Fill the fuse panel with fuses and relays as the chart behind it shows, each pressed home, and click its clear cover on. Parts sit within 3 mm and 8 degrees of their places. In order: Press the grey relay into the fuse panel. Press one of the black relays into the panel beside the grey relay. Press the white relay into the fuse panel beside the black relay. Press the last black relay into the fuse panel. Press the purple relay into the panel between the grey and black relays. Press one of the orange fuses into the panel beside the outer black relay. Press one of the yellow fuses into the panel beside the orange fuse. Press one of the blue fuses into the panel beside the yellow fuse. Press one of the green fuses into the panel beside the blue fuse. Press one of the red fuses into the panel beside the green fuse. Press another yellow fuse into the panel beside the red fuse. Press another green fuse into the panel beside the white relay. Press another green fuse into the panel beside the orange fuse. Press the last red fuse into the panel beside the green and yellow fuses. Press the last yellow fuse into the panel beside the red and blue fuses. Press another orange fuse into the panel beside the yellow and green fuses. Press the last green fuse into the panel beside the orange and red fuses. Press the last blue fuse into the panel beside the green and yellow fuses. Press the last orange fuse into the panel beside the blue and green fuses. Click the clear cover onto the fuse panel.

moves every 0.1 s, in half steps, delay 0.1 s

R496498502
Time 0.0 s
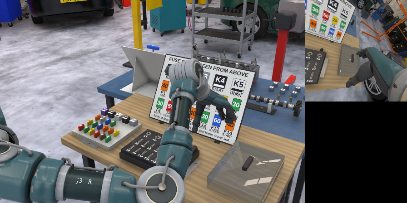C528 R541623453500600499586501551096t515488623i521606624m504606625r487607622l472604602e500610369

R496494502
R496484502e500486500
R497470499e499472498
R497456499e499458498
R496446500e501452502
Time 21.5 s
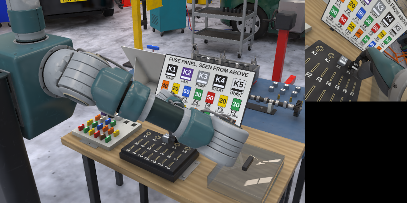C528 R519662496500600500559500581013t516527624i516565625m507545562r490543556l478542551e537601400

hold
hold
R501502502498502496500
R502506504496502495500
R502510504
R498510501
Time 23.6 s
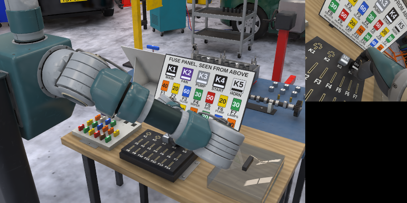C528 R520668496502600499560499580011t516528624i515564625m507545562r490543556l478542551e536603402

hold
hold
hold
R496512497t502528490i505472489
R496504497t501510498i502490498
R496500500t500499500i500501500
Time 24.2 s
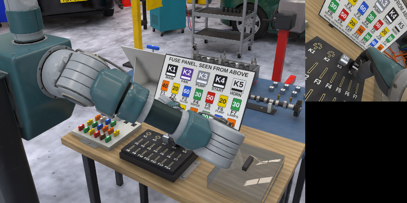C528 R520667496502600499560500580011t516528624i515565625m507545562r490543556l478542551e536603402

R496496500t500499500
R496482500t500499500i500501500
R492466502t500498500i500502500
R471458523t500495500i500505500m500500502r500499501l500499501
R445464548t500494500i500507500m500499506r500500503
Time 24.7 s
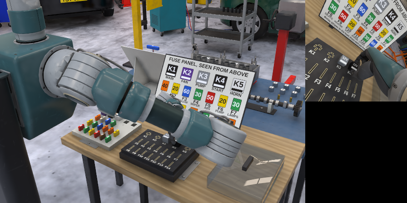C528 R519663497502600498560500580016t515525624i515568625m507545562r490543556l478542551e537602404

R427478570t500496500i500505500m500498507r500499505l501498505e484530587
R420490578i500502500m500499507r500497505l501499504e476534598
R418496579m499500506r500498506l501499506e466534600
R415498578502500499500e460534597
R415498578503498501500r500500502l501499503e455528595
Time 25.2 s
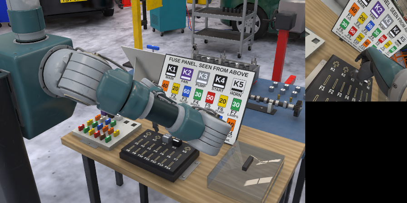C528 R501659515501600498560501580023t515520624i515573625m506543572r490540563l478539557e529611428

R415500578m500500501r500500502l500500502e449522593
R418500579m500500501e444516591
R418500579e439512589
R415498578e435508587
R415498578e431504582
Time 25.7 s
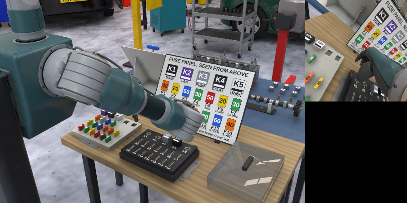C528 R482659533500600499560501580023t515520624i515574625m506543574r490541566l478539560e518615447

R417502577503500501500e426500577
R419510576e423498570
R428522568e425498560
R438534556e436492551
R462546536e462486536
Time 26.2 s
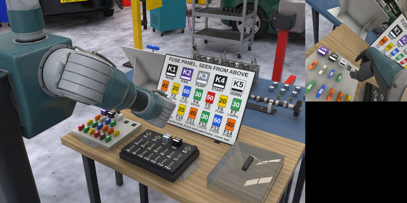C528 R461663554500600499560501580023t515520624i515574625m506543574r490541566l478539560e496614469

R482550518e484486521
R497542504e496490511
R499526498e500492504
R499512498
hold
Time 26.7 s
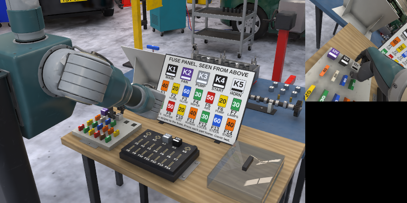C528 R457672558500600500559500580023t515520624i515574625m506543574r490541566l478539560e493612472

hold
R499500498
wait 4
R499500498t500502500i500497500
R500500496t500505500i500495500
Ri500495500
Rt500504500i500495500
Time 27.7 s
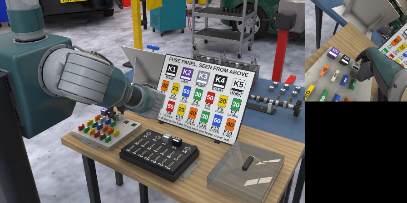C528 R457673557500600500559500580019t515523624i515571626m506543574r490541566l478539560e494612472

R499500498t500503500i500494500
Rt500503500i500494500
Rt500504500i500500499
R497498499t500504500i500500499
R497482499t500501500i501494499
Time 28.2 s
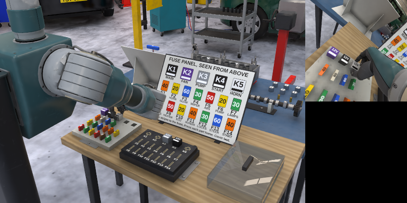C528 R457673557500600500559500580013t515527624i515567626m506543574r490541566l478539560e494612472

R501462497t500505499i501487498m500500498r500500498l501500498
R512440488t501510497i502483496m500500497r500500497
R526428472t501513496m500500497l501500497e550476489
R549434450t501515496m500500497r500500497e572478470
R566454433m500500497r500500497l501500497e582486450
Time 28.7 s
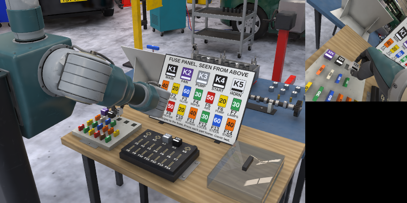C528 R461660554500600501559500580012t515526624i516564625m506543571r490540563l479539557e503608469

R576478424t501514497m500500497r500500497e583494433
R580492422m500500497r500500497l500500498e579496424
R579500420m500500497r500500497l500500498e574496418
R577502421e569492412
R577502421m500500497r500501498l500501498e563486410
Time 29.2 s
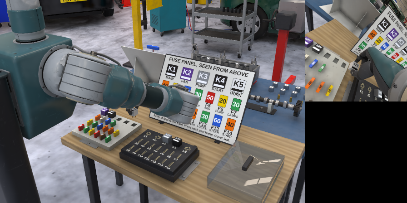C528 R481656535500600501559499580012t515526624i516564625m506543566r491540559l479539554e523607449

R578500423
R578500423
R578500423t502514496m500501499r499501499l500501499
R577500421e544466397
R578498423e538460398
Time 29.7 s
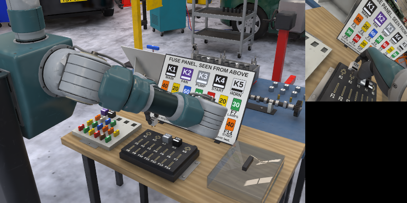C528 R502656515500600500559500580013t515526624i516564625m506544563r490542557l479541552e536601424

R578498423m500501499r500501499l500501499e530458397
R576500424e521458397
R570504429e514458405
R563510437
R549518450
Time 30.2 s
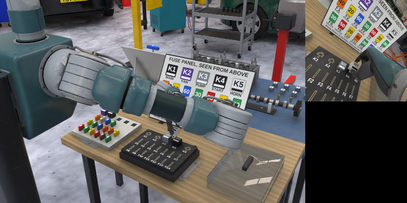C528 R521657496500600500559500580013t516526624i516564625m506545562r490542556l478542551e541591400

R537522462
R521522479
R508520489
R499512498
hold
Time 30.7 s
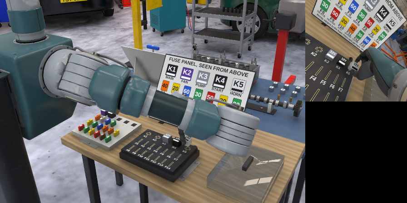C528 R529662489500600500559500581013t516526624i516564625m506545562r490542556l478542551e541590394

hold
R497500499
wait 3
R500500500501500502500
R503502501
R503506501
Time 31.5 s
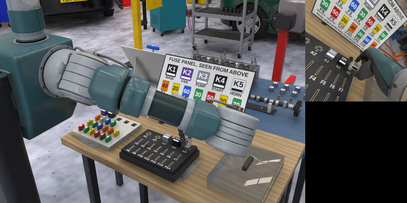C528 R529663489500600500559500581013t516526624i516564625m506545562r490542556l478542551e541590394

R498510501
R497510499
R497508499
R497506499
hold
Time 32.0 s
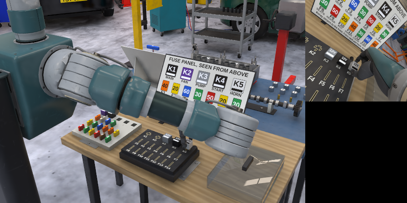C528 R529665489499600501559500581013t516527624i516564625m506545562r490542556l478542551e540591394

R497502499
hold
Rt502519495i502484495m500500501l500500501
R497504499t503530489i504473489r500500501
R497506499t504538483i506465483
R497510499i504464482
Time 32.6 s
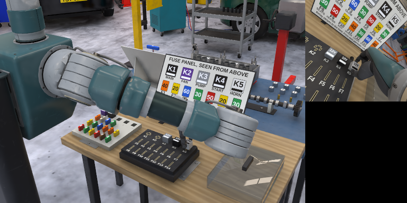C528 R529665489499600500559500580012t517528624i521564626m506545563r490542556l478542551e540591394

R496512500r500501499
R497516499t505536484l501500499
R499520498498500501500m500500499
R498526496
R498530496
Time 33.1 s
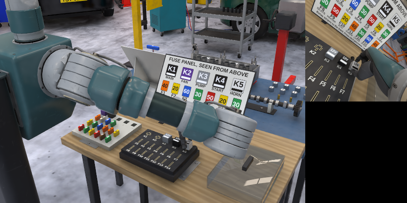C528 R529667490499600501559500581011t515528624i516564625m506545563r490543556l478542551e540592395

R498526496
Rt505536485i507464482
hold
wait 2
R499512498t502519494i503480493
R497504499t500499500i500499500
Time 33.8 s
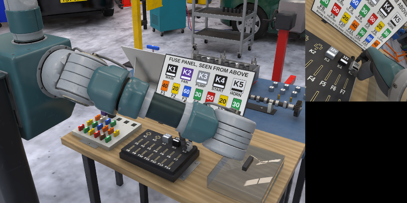C528 R529667490499600501559500581012t514528624i515564625m506545562r490543556l478542551e540592395

R497502499i500501500
R496496497t500499500i500502500
R496480497t500499500i500502500
R492464502t500498500i500502500
R471458523t500494500i500507500m500499504r500498504l500498503e506494522
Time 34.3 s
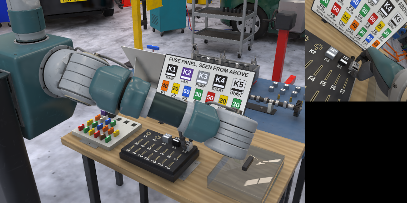C528 R529665490499600500559501581016t514525624i515567626m506545562r490543556l478542551e540591394

R445466546t501496500i500506500m500499506e505510553
R426478568m500500506r500498507l501498506
R418490575m500500506l500500504
R415496576m500500505l500500502
R415498576m500499504r500500502l500500502e477538600
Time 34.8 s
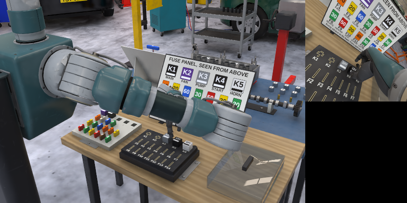C528 R514659503499600500559501581023t515520624i515573626m506544570r490541563l478540557e539599414

R415500576m500500503r500500502e470534603
R415500576501498497500m500500502e462530602
R414500575r500500502l500500501e454530599
R414498575l500500501e449524598
R415498576e444520596
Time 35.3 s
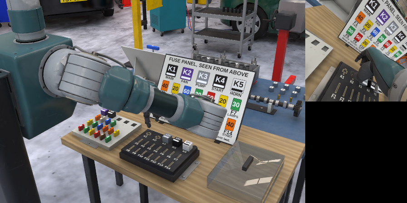C528 R493659523499600500559500581023t515520624i515573626m506544574r490541566l478540558e529606440

R415498576e438516592
R416500575e431512588
R416500574e428508586
R416498575e422504582
R415498576501500497500e417500577
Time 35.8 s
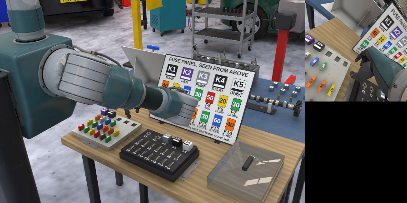C528 R474659540499600500559500581023t515520624i515573626m506544574r490541566l478540559e515609458

R415502576e411494574
R417510573e409494566
R427522566e412496553
R439534554
R460546532
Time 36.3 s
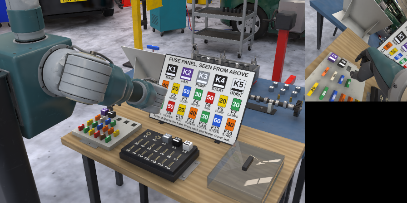C528 R452662561501600499559500581023t515520624i515573626m506544574r490541566l478540559e489608477

R481548516
R497540504
R499528498
R501514497
R499506498
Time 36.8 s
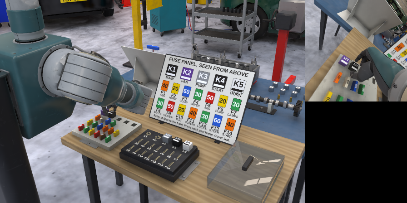C528 R448672564500600500559500581023t515520624i515573626m506544574r490541566l478540559e483611477

hold
hold
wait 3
R500500496
hold
R501498497
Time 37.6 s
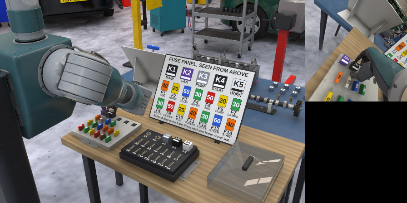C528 R448673564500600500559500581023t515520624i515573626m506544574r490541566l478540559e483611477

hold
hold
R501500497t500502501i500497500
R503502496t500504501i500494500
Rt500504500
Rt500506500i500494500
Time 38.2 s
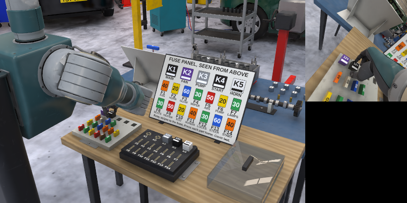C528 R449673564500600500559500581019t515523625i515570626m506544574r490541566l478540559e483611477

Rt500506500i500494500
Ri500494500
Rt500502499i500496499
R499496498t500507498i501492498m500500499r500500498l501500499
R499484498t501512497i502487496m500500497r500500497l501500497
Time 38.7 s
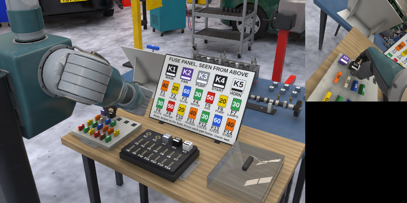C528 R449673564500600500559500581014t515526625i515566626m506544574r490541566l478540559e483611477

R500466496t501514496i502487496
R514448482t501515496i502486496m500500497r500500497e537482498
R529438464m500500497r500500497l500500498
R550450443i502486496m500500497l500500498
R563470428m500500497r500500497l500501498
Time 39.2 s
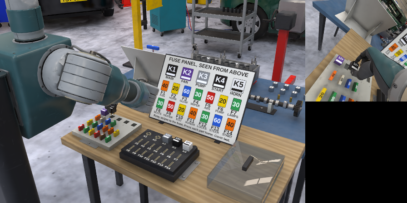C528 R453662560500600500559499581012t515527624i515565626m507544570r490540561l479540555e494609474

R572486419e589506440
R571494417m500500497r500500497l500501498e586502434
R571500417e581500428
R571502417498500501500m500500497r499501498l500501498e574500423
R571502417e569496418
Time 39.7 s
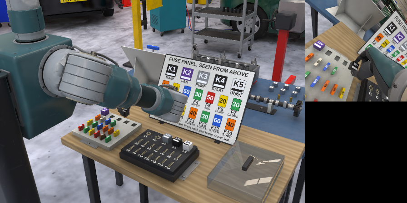C528 R471659540500600501559499581012t515527624i515565626m507544566r491540558l479541553e516610456

R568500421m500501498l500501499e565492418
R563502428m500501498r500501499e556488422
R556504436
R543506446
R533508458r500501499
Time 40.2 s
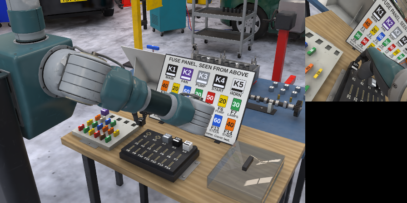C528 R486660523500600501559499581013t515527624i515565626m507545563r490542557l478542551e527608440

R521512474
R510512489
R502508495
R499504498
hold
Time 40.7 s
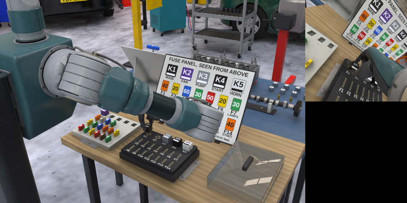C528 R492662516500600500559500581013t515527624i515565626m507545562r490543556l478542551e531607432

hold
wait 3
R494498501
hold
hold
hold
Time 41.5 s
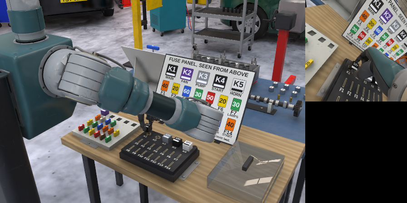C528 R492662517500600500559500581013t515527624i515565626m507545562r490543556l478542551e530608433

R498502501500502500500
R501504502499502498500
R499506503
R498508501
R497510499
R497510499
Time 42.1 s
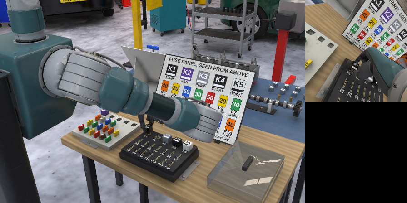C528 R492664517501600500560500580013t515527624i515565626m507545562r490543556l478542551e530608433

R497506499
hold
hold
R499504498t503523493i504477492m500500501r500500501
R499506498t505535486i507466484
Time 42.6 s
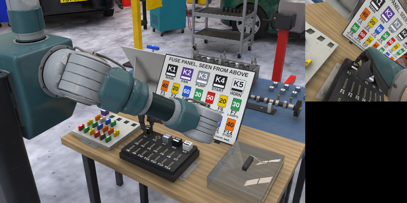C528 R492665517501600500560499580012t515527624i515565626m507545563r490543556l478542551e530609433

R499510498t505537484i507464482
R499512498r500501499
R499516498i507464482e500500500
R499520498e499500498
R499526498m500500499e496504497
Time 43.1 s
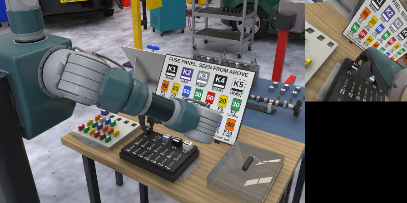C528 R492666517501600500559499580011t515529624i515564625m507545563r490543556l478542551e530609433

R498530496e496510495
R497526499
hold
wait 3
R496512497t502520494i503480493
R496504497t501500500i500499500
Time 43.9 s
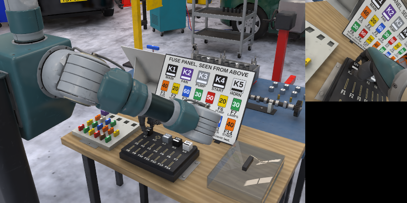C528 R492667517501600501560499580011t514528624i515564625m507545562r490543556l478542551e529609433

R497502499t500499500i500501500
R497496499t500499500i500501500
R496482497t500499500i500502500
R492464502t500498500i500502500
R474458524t501493500i501507500m500499504r500498503l501498502
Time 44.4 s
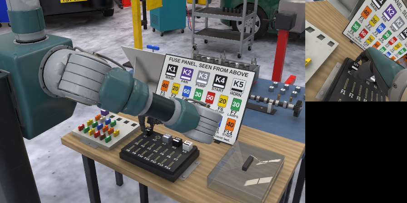C528 R492665517501600500560500580016t514525624i515568626m507545562r490543556l478542551e530608433

R448464549t501495500m500498507r500499503l500499503e476496565
R429480569i500504500m500499509r500498507l501498505e457504587
R423490579r500500504l500499504e444508591
R421498580m499500505r500499502e435510587
R421496580r500500502l500500502e430506585
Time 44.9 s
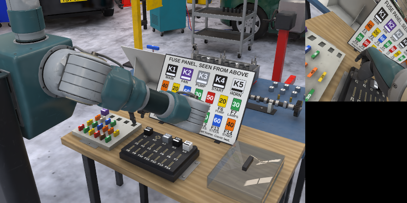C528 R480659529501600499559500580023t515520624i515574626m507543571r490541562l479540556e522609449

R420498578e425502580
R418500579l500500502e421500576
R418500579r500500502e416494571
R418500579503500501500e412490566
R421502580e408486562
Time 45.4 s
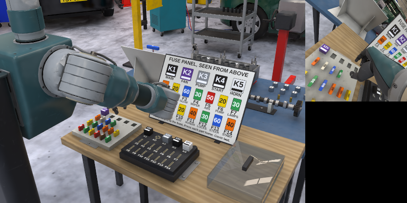C528 R458659552501600499560500580023t515520624i515573626m506543574r490541565l478540559e498609472

R423508579r500499501l501499501e401484556
R431522569
R443534556
R464546535
R484548517
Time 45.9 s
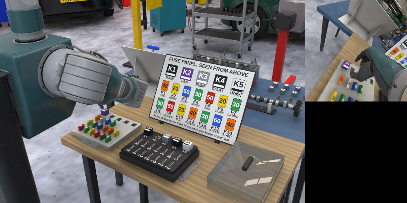C528 R441665569500600499560501580023t515520624i515573626m506543574r490540566l479539560e474606483

R497540504
R501526497
R501512497
R501506497
hold
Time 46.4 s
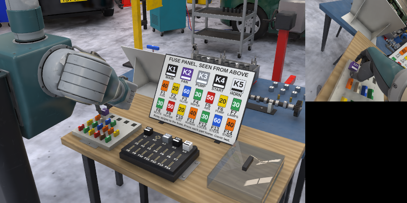C528 R440672571500600500560500580023t515520624i515573626m506543574r490540566l479539560e471608482

hold
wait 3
R503498496
hold
hold
hold
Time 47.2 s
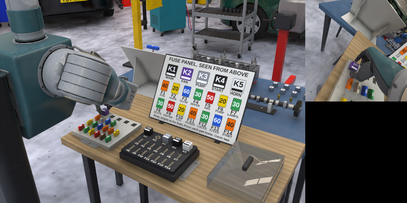C528 R440672571500600500560500580023t515520624i515573626m506543574r490540566l479539560e471608482

R499500498t500502500i500497500
R499502498t500505500i500495500
Ri500495500
Rt500504500i500494500
Rt500504500i500494500
Ri500494500
Rt500499500i500498499
